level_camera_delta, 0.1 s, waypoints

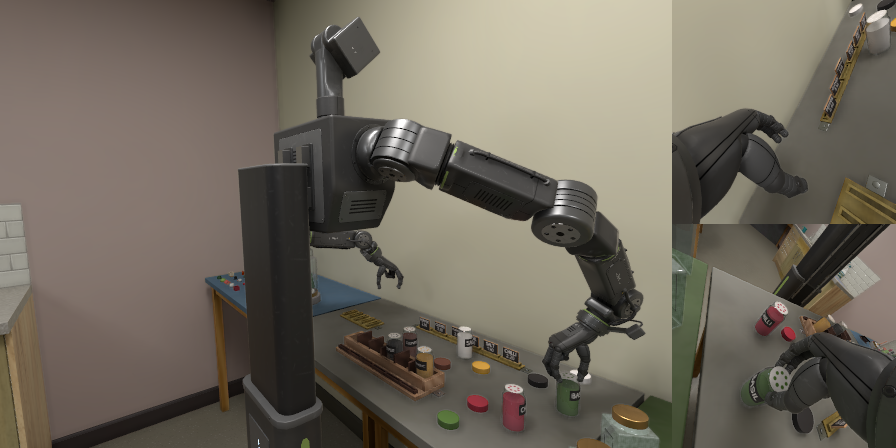R 493 438 761, 0 100 0, -99 0 13, 31, tips 13 15 105, 21 59 105, 5 58 105, -8 34 52, -15 28 52. L 184 384 1323, 0 100 0, -100 0 -6, 59, tips 13 -4 104, 20 -75 105, 5 -75 105, -8 -34 55, -18 -32 50. Base. Camera 1341, 0 11 99, 100 3 0

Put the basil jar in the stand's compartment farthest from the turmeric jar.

R498492502500500500485t502524493i498488497m500487496r500500500l501501500 L500500499500500500501t500501500i500500500m500499500r500500500l501501500 B500499500
